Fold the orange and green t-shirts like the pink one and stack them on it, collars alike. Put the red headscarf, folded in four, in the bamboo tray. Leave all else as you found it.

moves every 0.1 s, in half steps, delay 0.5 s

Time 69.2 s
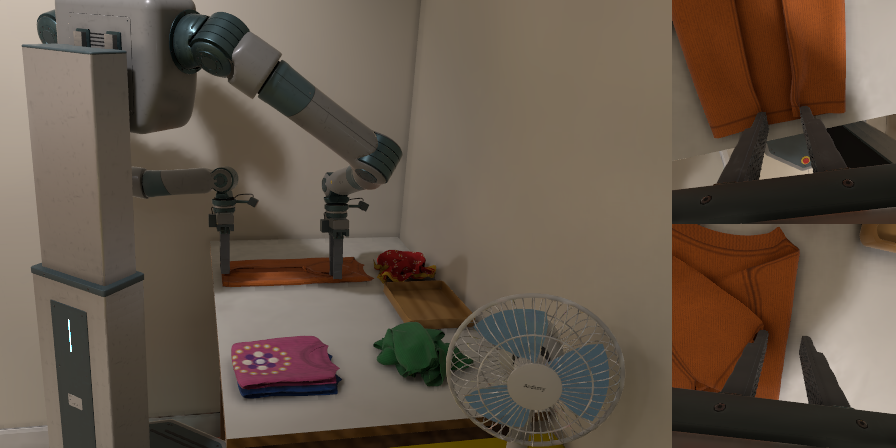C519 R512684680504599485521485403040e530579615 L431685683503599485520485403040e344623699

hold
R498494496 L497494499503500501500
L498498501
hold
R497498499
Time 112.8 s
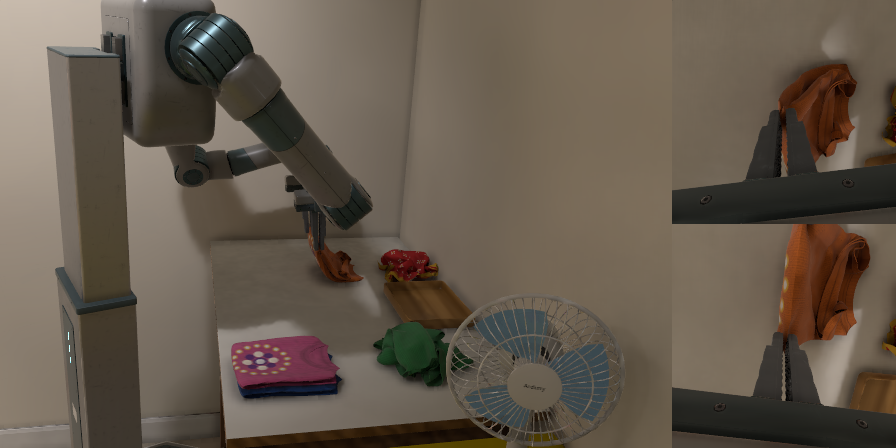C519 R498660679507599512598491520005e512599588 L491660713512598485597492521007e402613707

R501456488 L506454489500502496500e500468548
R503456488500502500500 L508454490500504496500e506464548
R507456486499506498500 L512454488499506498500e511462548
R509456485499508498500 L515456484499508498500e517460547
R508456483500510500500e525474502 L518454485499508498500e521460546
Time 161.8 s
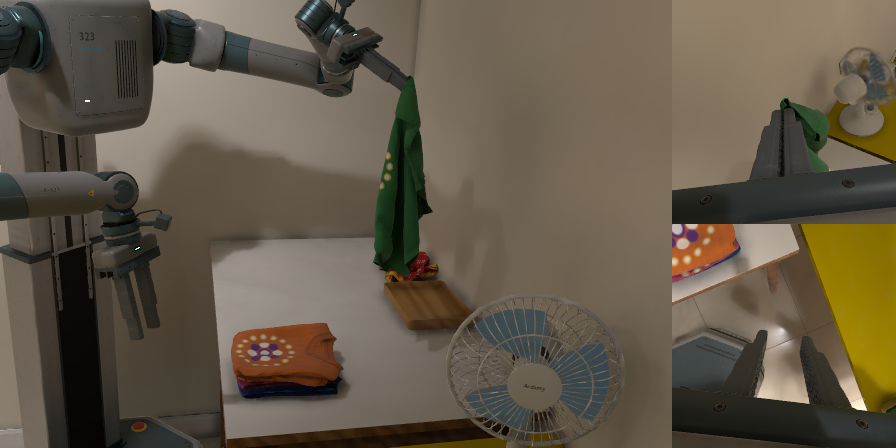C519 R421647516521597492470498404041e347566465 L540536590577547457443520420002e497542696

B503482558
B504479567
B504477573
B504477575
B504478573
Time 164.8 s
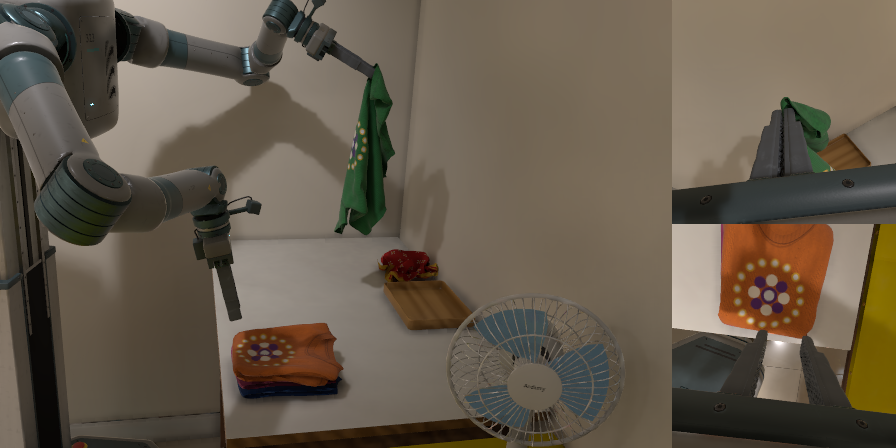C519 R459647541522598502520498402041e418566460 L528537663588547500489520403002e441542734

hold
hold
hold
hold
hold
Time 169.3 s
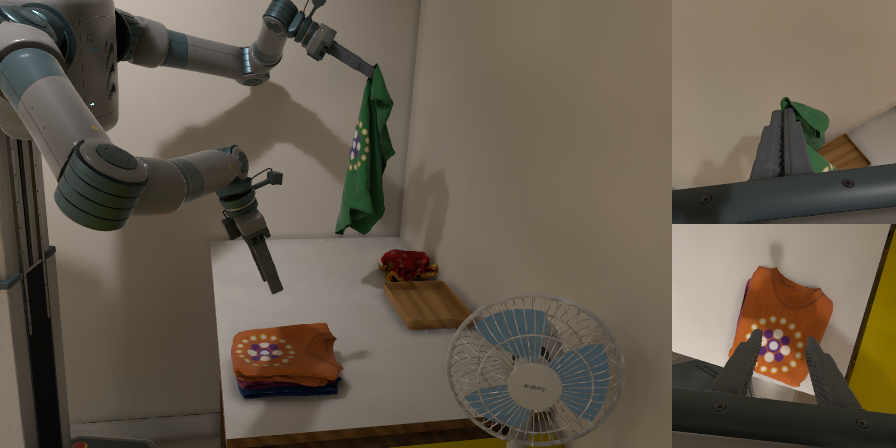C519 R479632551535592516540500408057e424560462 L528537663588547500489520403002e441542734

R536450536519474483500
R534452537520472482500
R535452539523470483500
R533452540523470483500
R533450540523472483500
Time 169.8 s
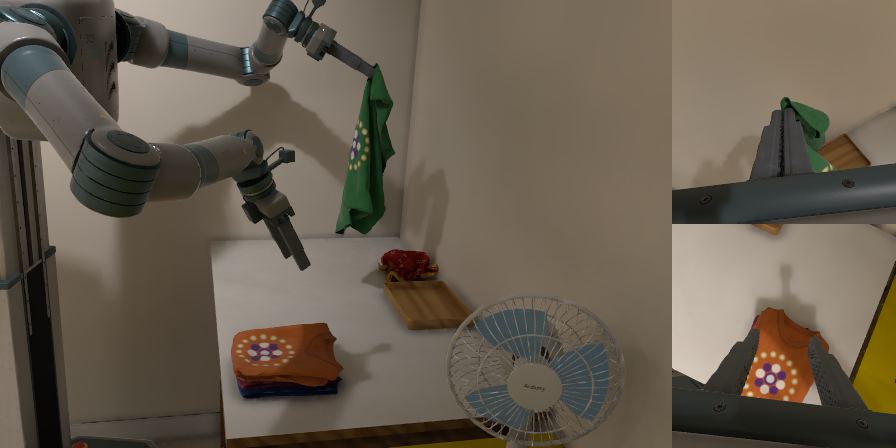C519 R490621559542586527553501415060e428556463 L528537663588547500489520403002e441542734

R531450543523472483500
R527450545522472481500
R525452546523472483500
R523452547523470483500e519478509
R522452549523470483500
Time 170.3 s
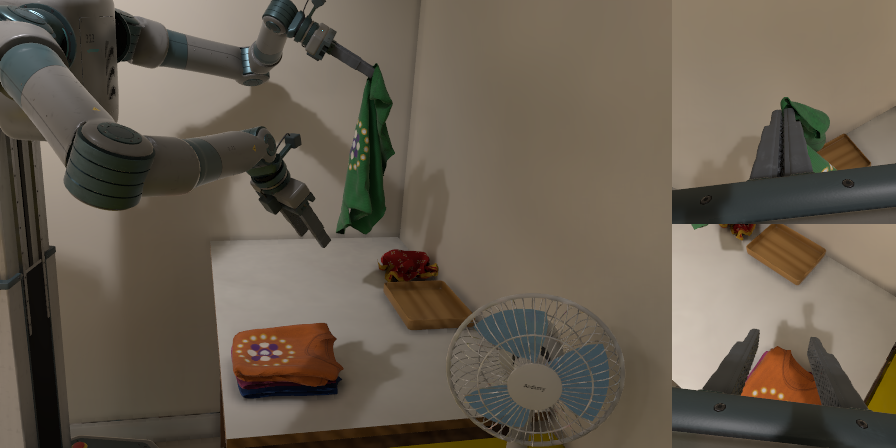C519 R498611568544575550571505429060e427553460 L528537663588547500489520403002e441542734

R522450547522472481500
R520452548522472481500
R516452550523472483500
R514452551523472483500
R509454549523474483500
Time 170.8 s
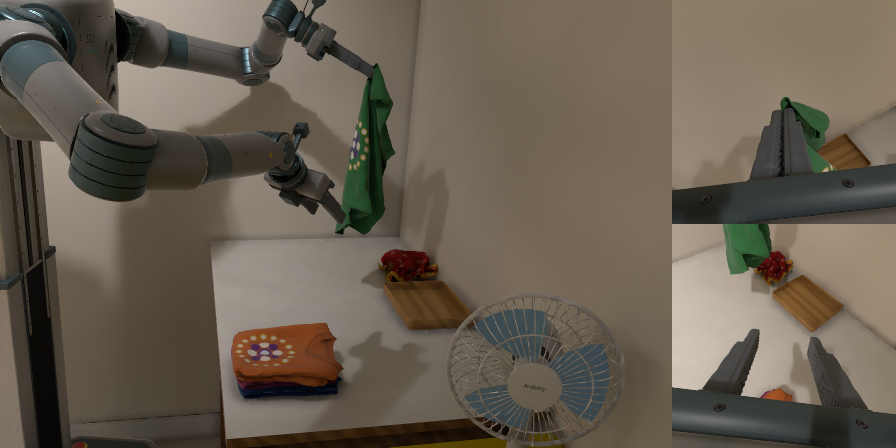C519 R504602577540561569584506446060e428550461 L528537663588547500489520403002e441542734

R505466535516480486500
R499482518
hold
R496496500502500499500
hold
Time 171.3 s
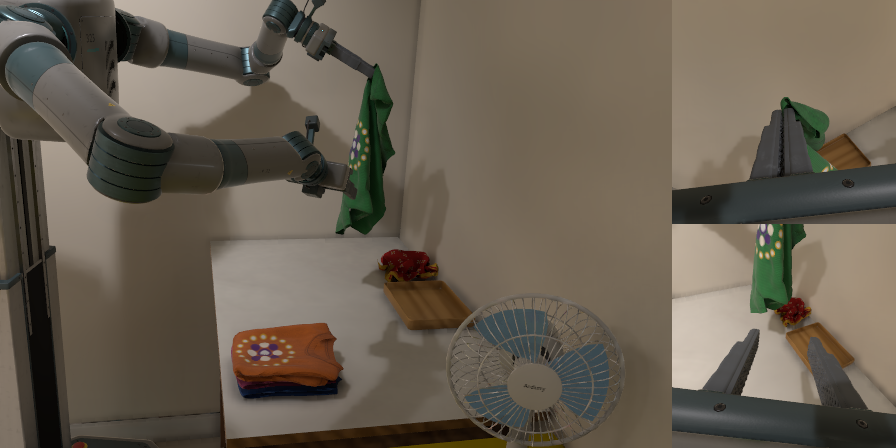C519 R509591589529542586595502468060e433555467 L528537663588547500489520403002e441542734

hold
R503488512508500512500
R507480525514500522500
R509474535520500530500e526518539
R510472537521498532497e527518540
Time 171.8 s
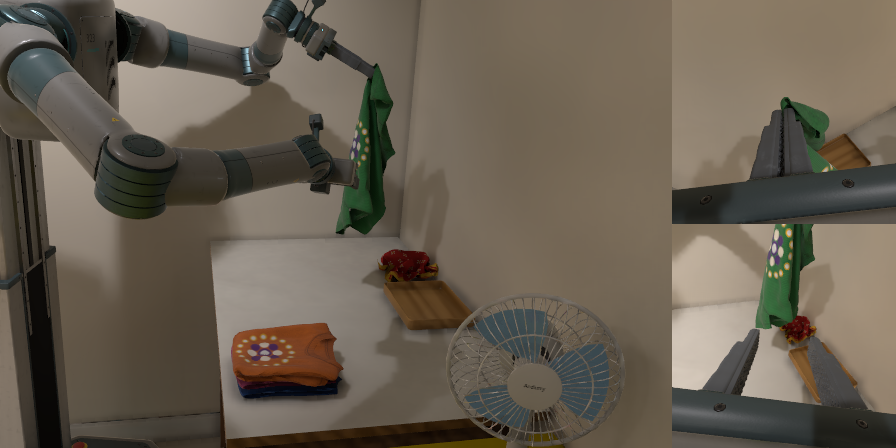C519 R509589591526537589596500472060e433559469 L528537663588547500489520403002e441542734

R511470534522498534500
R511470534522498534500
R512470536522500534500
R512472536521500532500
R512472536521500532500
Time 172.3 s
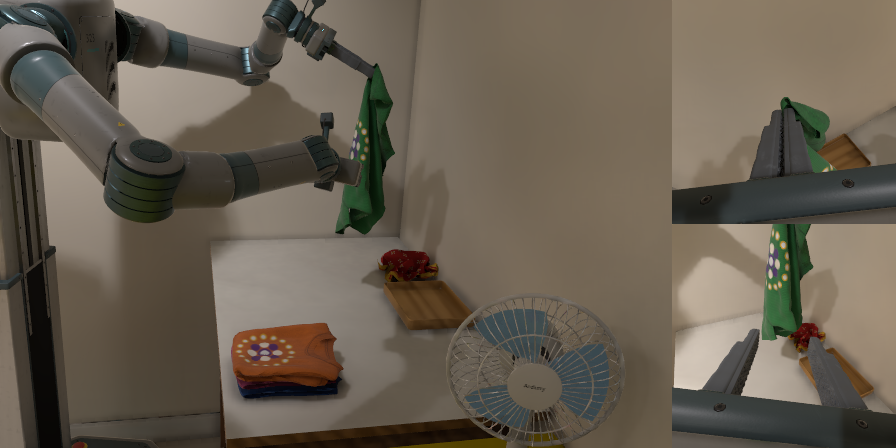C519 R511585596520532593595518473059e436561474 L528537663588547500489520403002e441542734

R511472534521500532500
R511470534522500534500
R511470534524500533497
R511470534523498531500
R511472534523498531500e514532555
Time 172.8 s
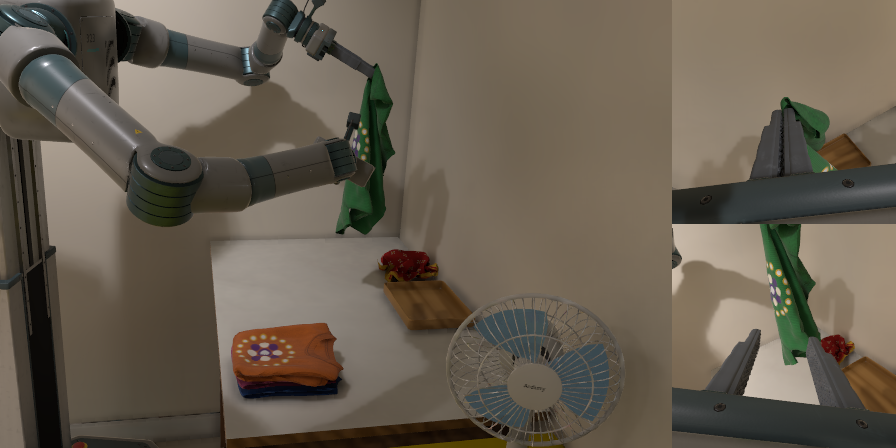C519 R514580604512520597587545479057e441566483 L528537663588547500489520403002e441542734

R512472536521498532500e509538559
R512472536522500534500e506542561
R511470534522500534500e507536558
R511472534522500534500e504534557
R511470534521500532500e501536561
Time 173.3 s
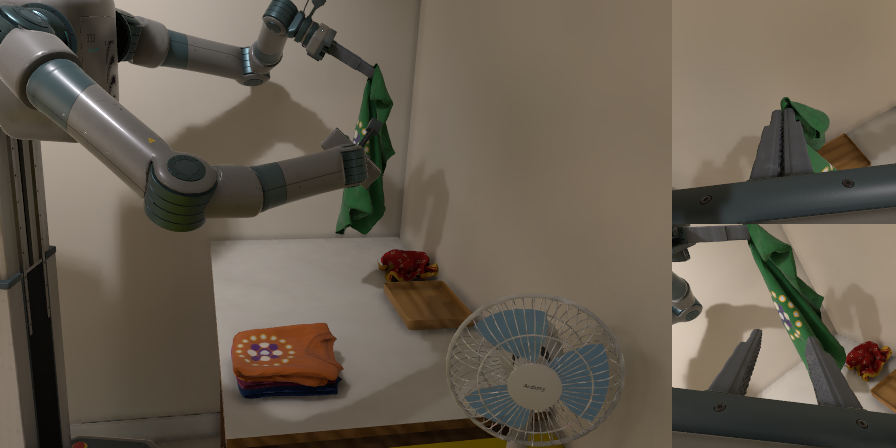C519 R517574612508506599573568490054e444571492 L528537663588547500489520403002e441542734

R509472535521500532497e501538565
R511470534523500531497e498538567
R510472533524500533500e497536565
R513470534524500533500e498528563
R511472534522500534500e499526560
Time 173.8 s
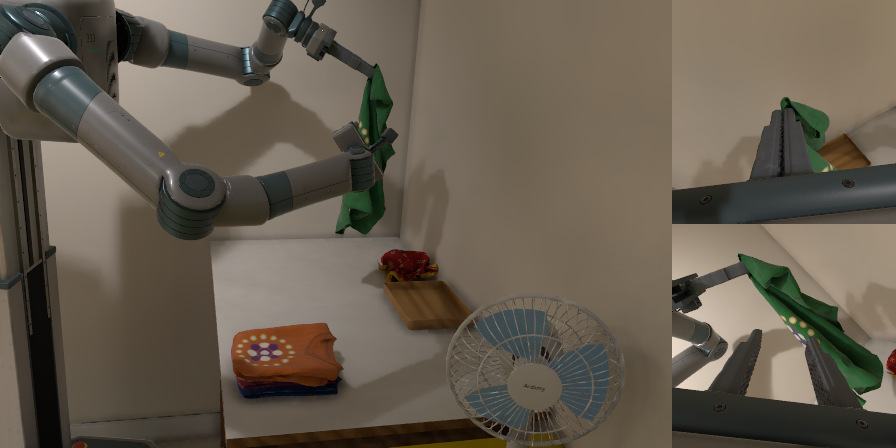C519 R520568620507492599553585503054e445579504 L528537663588547500489520403002e441542734

R511470534521500532500e501520559
R510470533521500532500e496522559
R510470533522498534500e496520559
R510472531521500532500e495520557
R507480521516500521500
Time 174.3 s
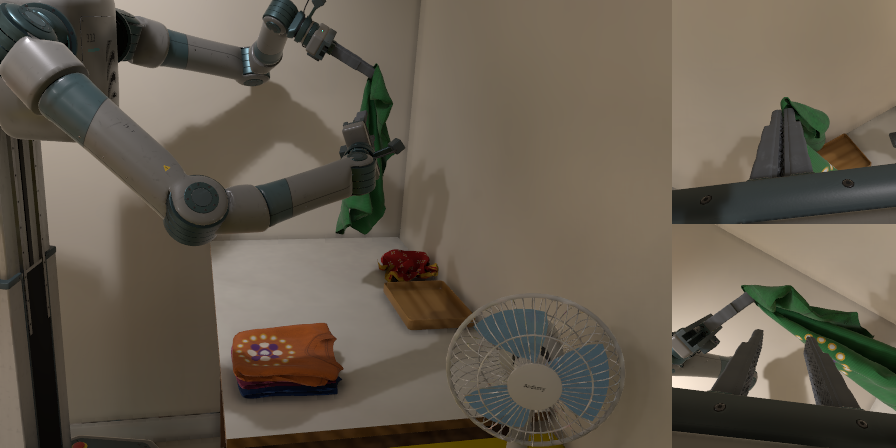C519 R524562628510478597530594518051e444586517 L528537663588547500489520403002e441542734

hold
hold
hold
R497496497500500500500
hold
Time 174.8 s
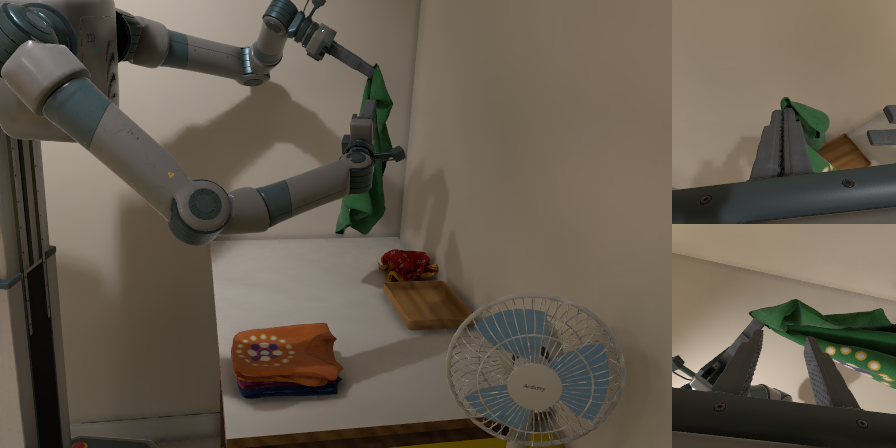C519 R526556635516467593507594533051e443590528 L528537663588547500489520403002e441542734

hold
hold
hold
R496496495
hold
R496496495
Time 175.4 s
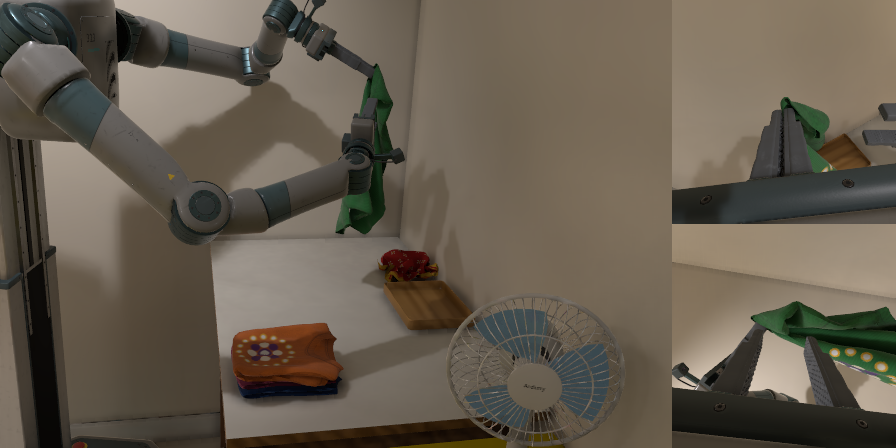C519 R527556635517466592506594534051e443591529 L528537663588547500489520403002e441542734

hold
hold
R499490518
R501482537
R504476553
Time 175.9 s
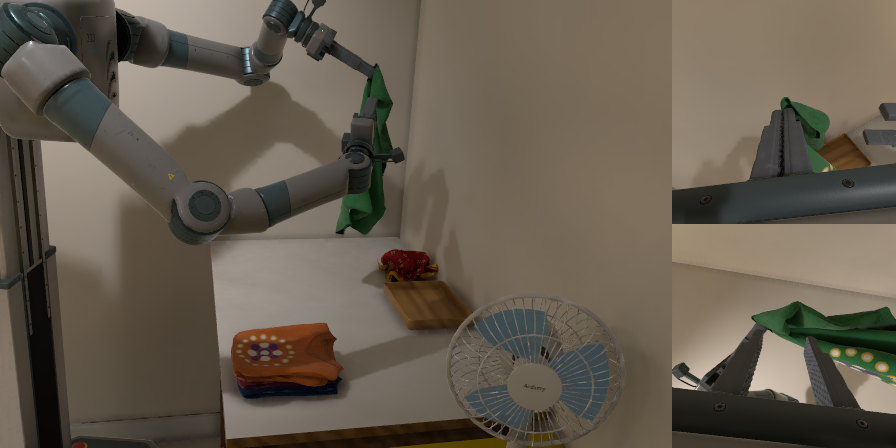C519 R526556635517466592506594534051e443591528 L528537663588547500489520403002e441542734

R504478553
R504482548
R502482543
R501482537
R502484532
R501484530
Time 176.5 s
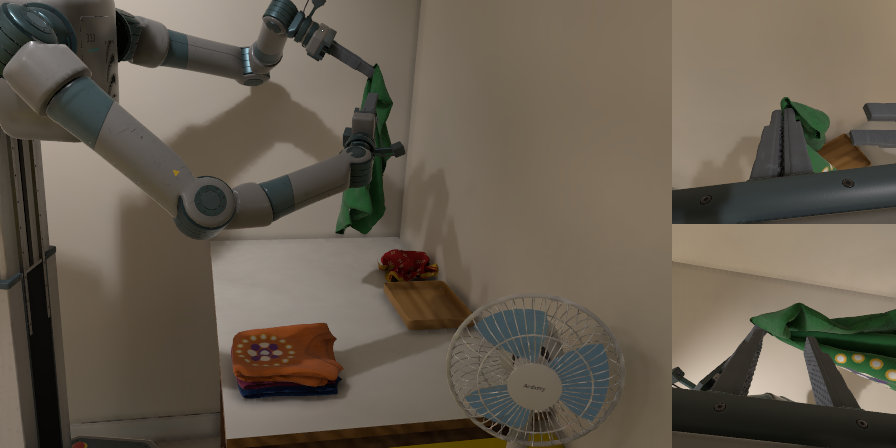C519 R528553643517466592506594534051e445588535 L528537663588547500489520403002e441542734

R501488526
R499488522
R499490516
R498492510
R497496503
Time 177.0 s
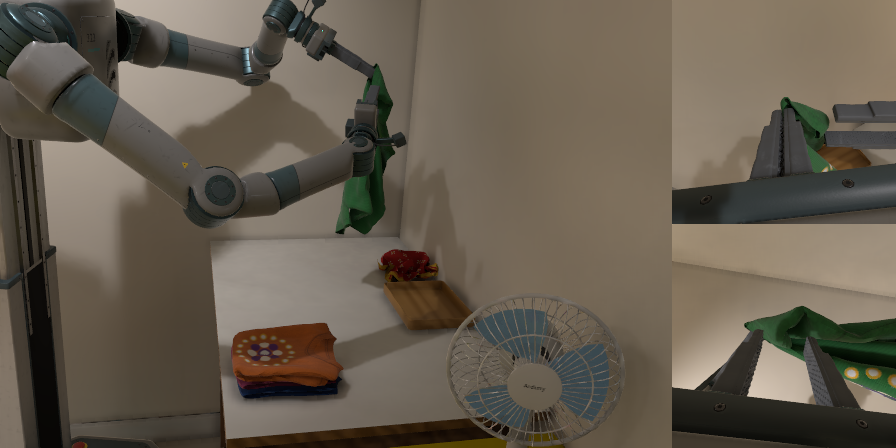C519 R529550652517466592506594534051e447586542 L528537663588547500489520403002e441542734

R498496501
hold
R497496497500500500490
hold
hold
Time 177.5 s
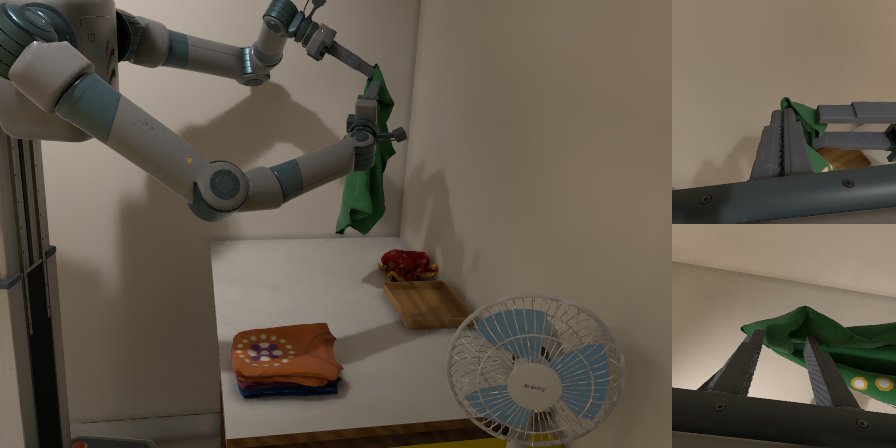C519 R529549656517466592506594534051e448584545 L528537663588547500489520403002e441542734

R497498497
hold
hold
hold
hold
hold
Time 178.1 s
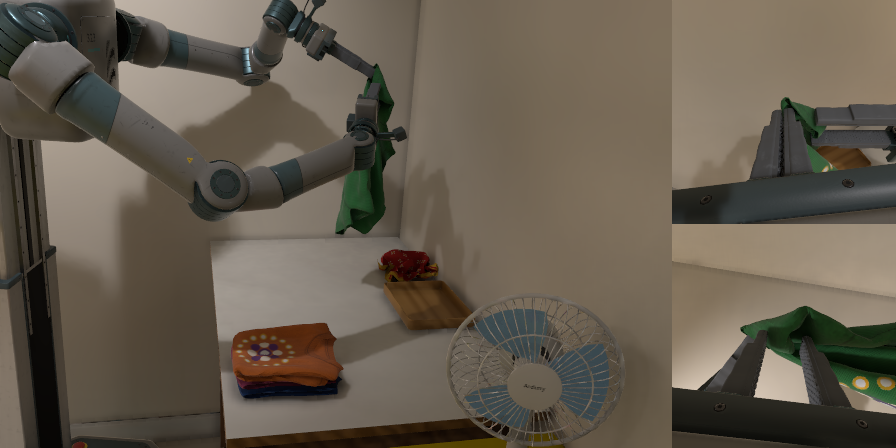C519 R529549656517466593506594534041e448584545 L528537663588547500489520403002e441542734

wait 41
R497496497500500500490
hold
hold
R497498497
R497498497500500500490
hold
hold
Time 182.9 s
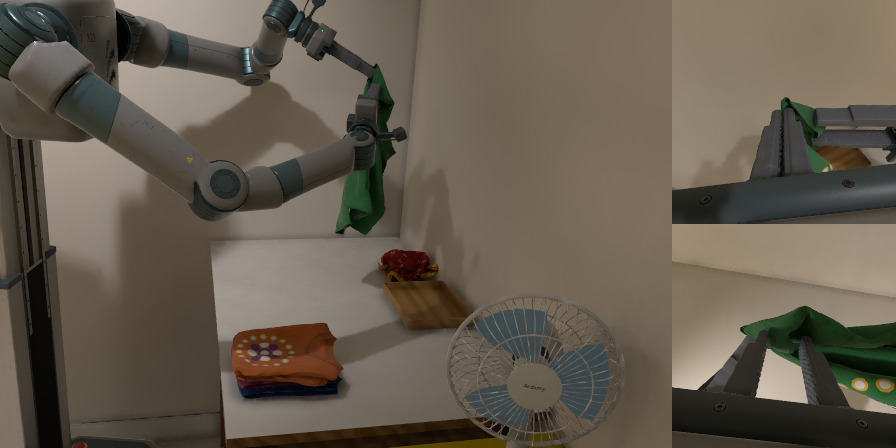C519 R529549656517466593506594534031e448584545 L528537663588547500489520403002e441542734

hold
R497496497500500500490
R497496497500500500490
hold
R497498497
R497498497502500499494e505494502
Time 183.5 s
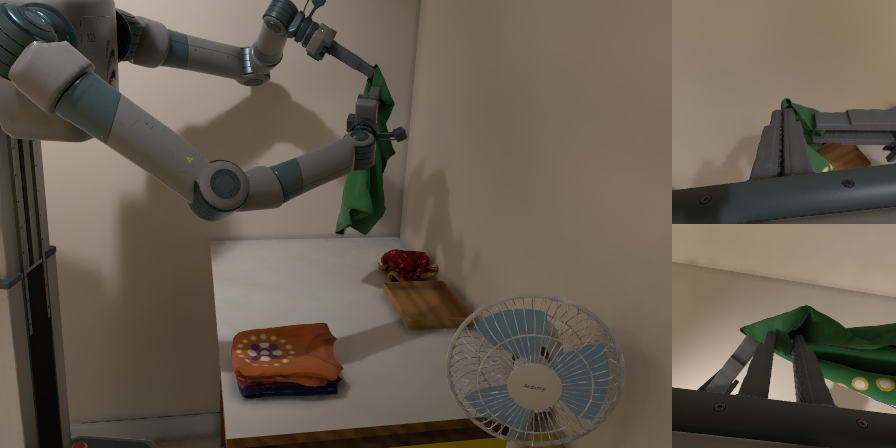C519 R529549656517466593506594533021e448584545 L528537663588547500489520403002e441542734

R497498497502500499494e505494502
R497498497500500500503e503494503
hold
R497496497500500500495
hold
hold
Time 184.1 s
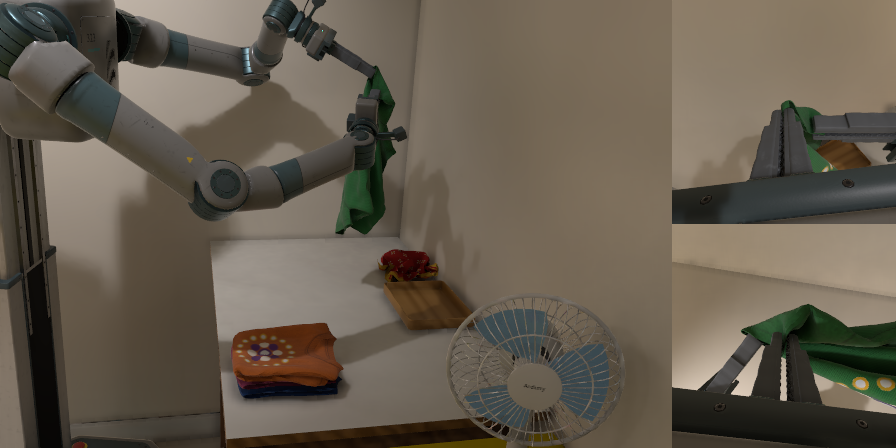C519 R529549656517466592506594534004e449584545 L528537663588547500489520403002e441542734

hold
hold
hold
hold
hold
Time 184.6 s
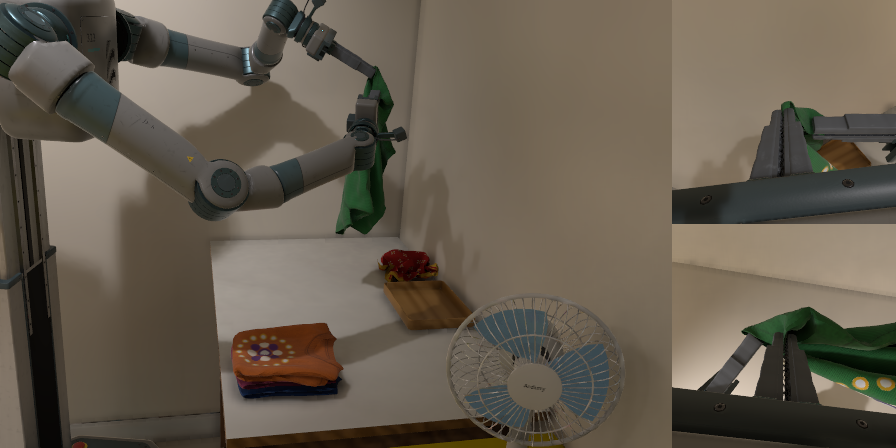C519 R529549656517466592506594534003e449584545 L528537663588547500489520403002e441542734

R498486490 L496508500
R499472483 L495518504
R500464476 L496526506
R500462476 L496526506
R499466478 L496524506
R501470482 L496522506
R500474485 L496518506
R499478487 L495514504
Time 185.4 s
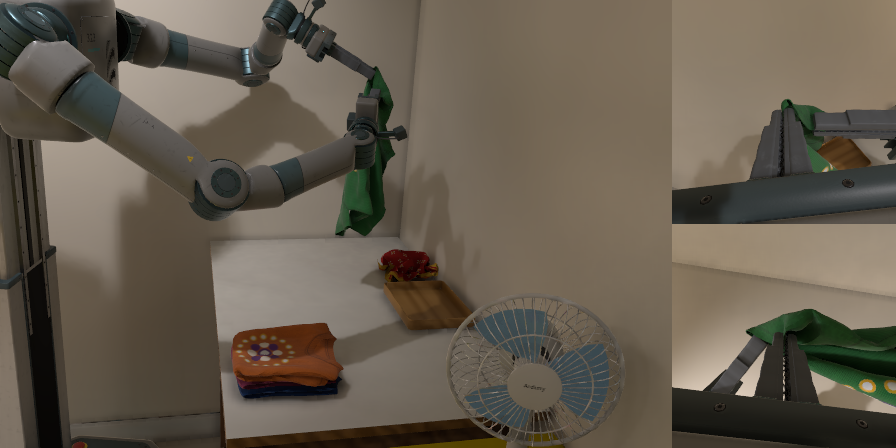C519 R530546655517466592505594534003e449583543 L528539664588547500489520403002e439543735

R499482487 L495510504
R498488490 L495506504500500500514
L495502504
R497494497 L495500502500500500518
L495498502
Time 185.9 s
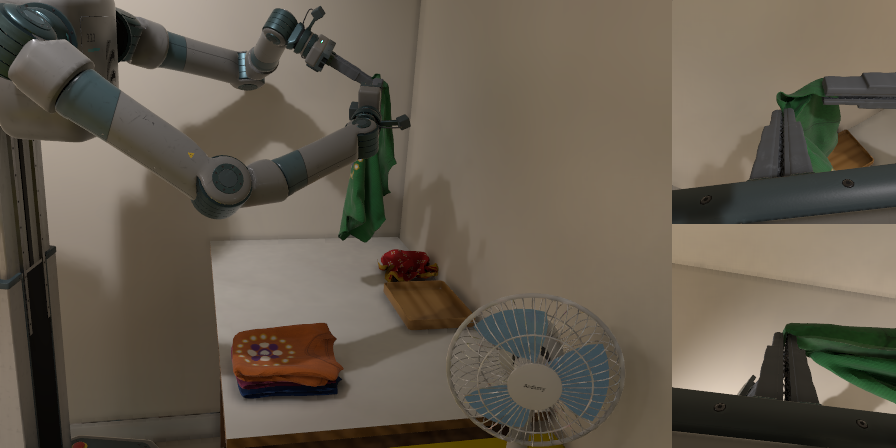C519 R530540651517466593505594534003e451580539 L527544666588547500489520403002e436546737

L496498502500500500517
R497496497 L496496502
hold
R496496495497500499500 L496498500497498499500
R497494493493498499500 L496498500496498500500
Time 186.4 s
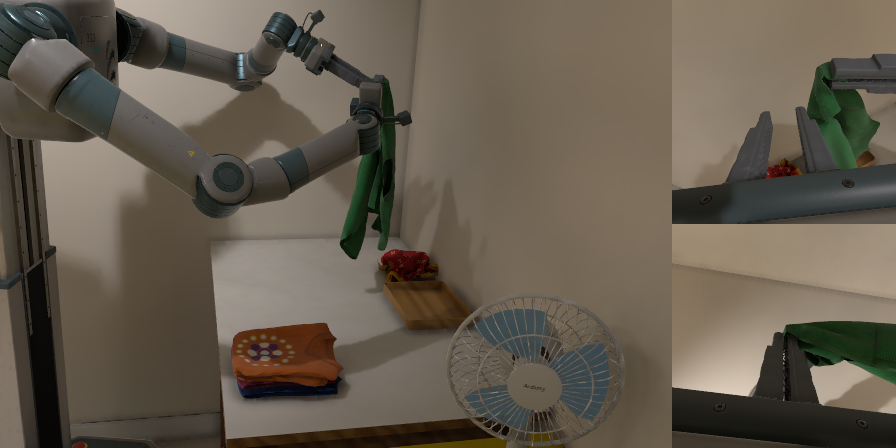C519 R530539650517466593505594534003e451580539 L527546667588547500489520403033e435547738

R498490490491496500500 L496502502494496501500
R499486489489496501500 L498504501494496501500
R499484487490496502500 L497508499493496499500
R498478486492496501500 L497508499493496499500
R498476481491496500500e521460473 L497512499493496499500
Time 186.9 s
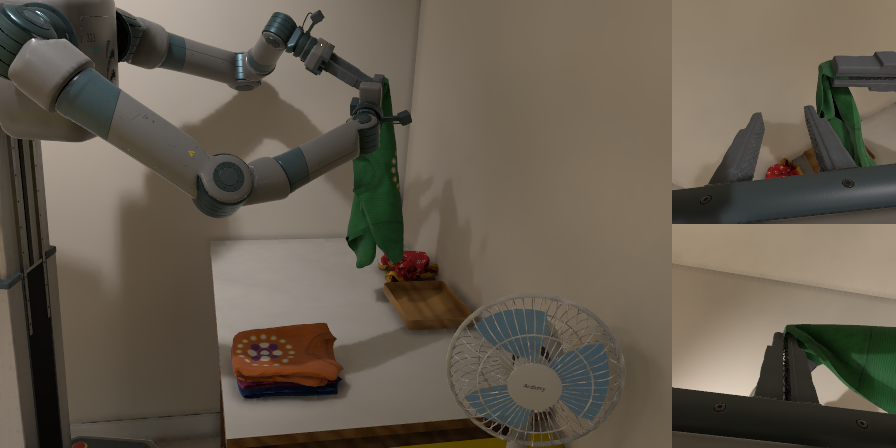C519 R530538650517467593506594533003e452579538 L527546668588547500490519402050e434547739

R499472478491496500500 L498512501494496501503
R500468476489496501500 L498516501494496501500
R501466473490496502500 L500516500493496499500
R500462471489496501500 L499520498493496499500
R501460469491496500500 L500520500493496499500
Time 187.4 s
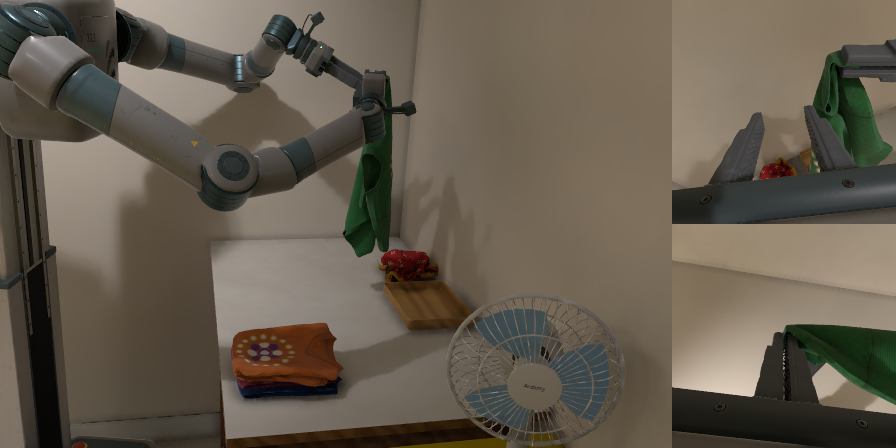C519 R531536648514473595504596526003e456573532 L527548668588547500492514401050e433549739

R501456469491496500500 L499522498494496501500
R502454466492496501500 L500524500494496501500
R501452464490496502500 L499526498493496499500
R500450462490496502500 L500528500493496499500e490514502
R501448460489496501500 L499530498491496500500
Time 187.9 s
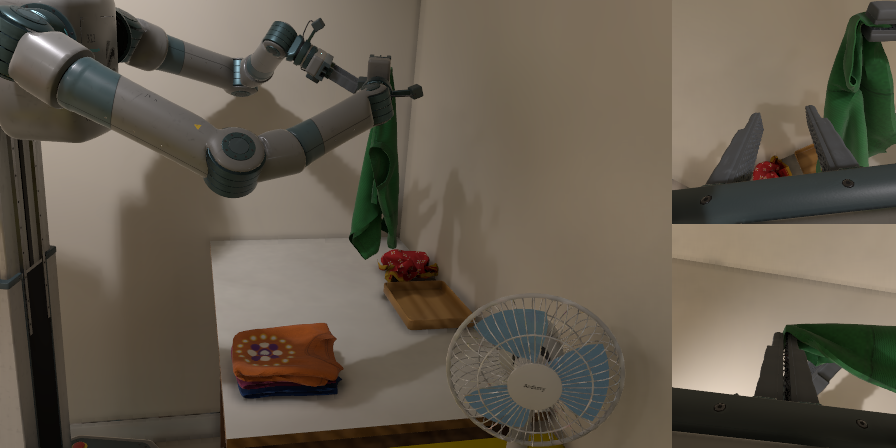C519 R532529643512481597503598519003e460563525 L527552669588547500495508400053e432552739

R502448462491496500500 L500528500
R500464471 L499520498496498500500
R500480485
hold
hold
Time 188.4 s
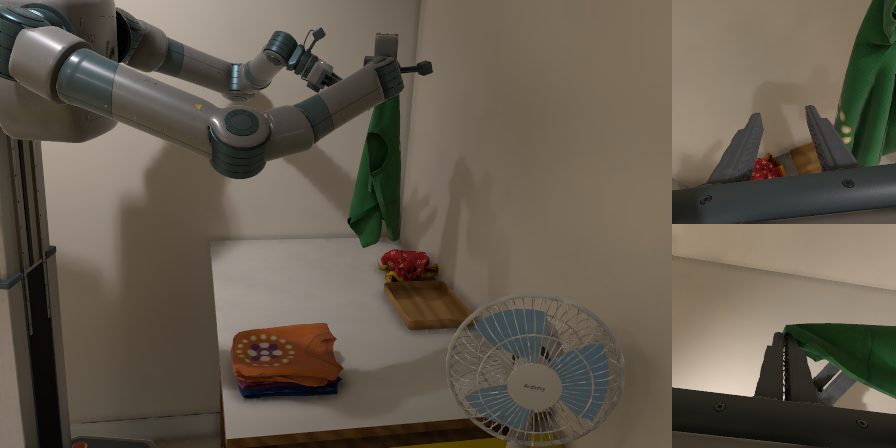C519 R533519636509488599501599512003e462551518 L528558669588547500498503400053e430555739

hold
hold
hold
Le503520488
Le502546475
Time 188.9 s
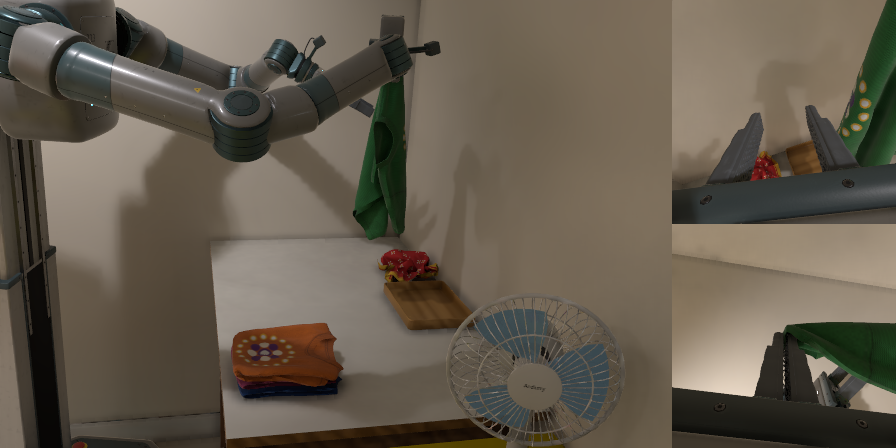C519 R534514632507491599501600509003e463547517 L529562669588547500500500400053e429557739

Le500570462
Le501580453
Le500582447
Le501582440
Le502582433
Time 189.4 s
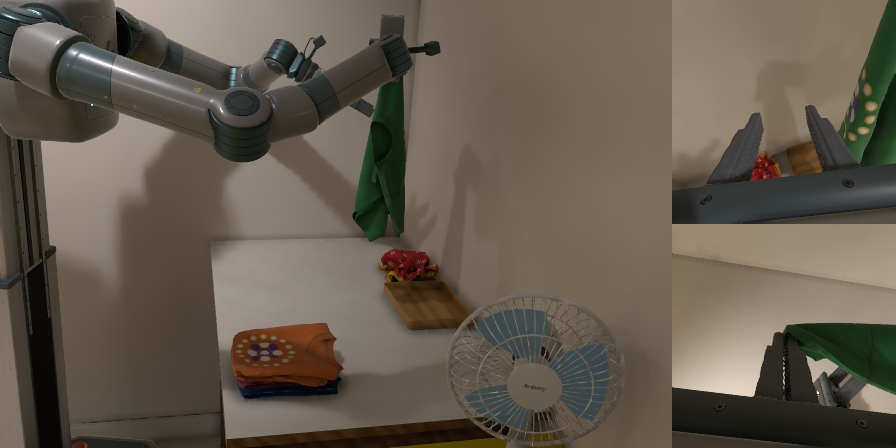C519 R534514632507491599501600509003e463547517 L528561669588547500500500400053e429560738

Le504582426
Le503580420
Le505576414
Le504570408
Le506566403
